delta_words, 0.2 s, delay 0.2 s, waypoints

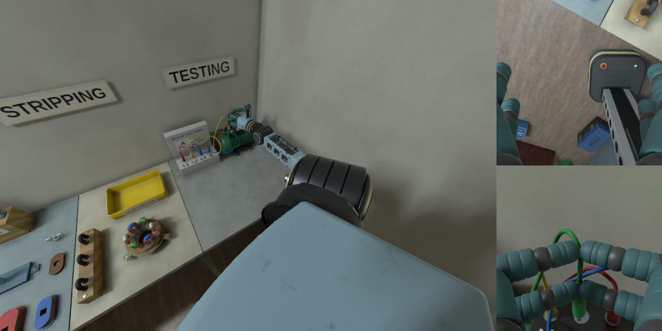R -68 441 720, -59 2 81, 81 2 59, 0, tips 19 -7 108, 19 8 108, -19 7 107, -19 -7 107. L -521 371 -106, 0 100 0, 55 0 84, 112, tips 19 66 131, 19 -66 131, -19 -66 131, -19 66 131. Base. Head -57 49. Camera 662, 0 76 65, 100 0 0

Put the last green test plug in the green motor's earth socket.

R left 2 away 6 tipaway 1t500508494i500488490m500491492r500510492 L near 1 tipaway 0 B500500500
